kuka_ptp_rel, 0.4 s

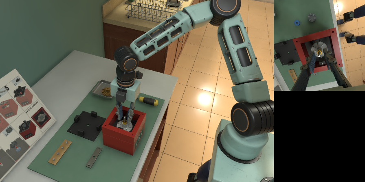R joints 54 49 75 114 -54 63 -45, 464 7 159, 0 0 -100, -100 0 0, 29. Torso joints 430. Base. Camera 223 575 855, 24 -70 -67, -93 -36 5

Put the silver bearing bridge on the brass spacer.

PTP_REL {A1 -6.54, A2 -0.92, A3 1.51, A4 -7.00, A5 3.55, A6 5.34, A7 1.08}
GRIP(36.0)
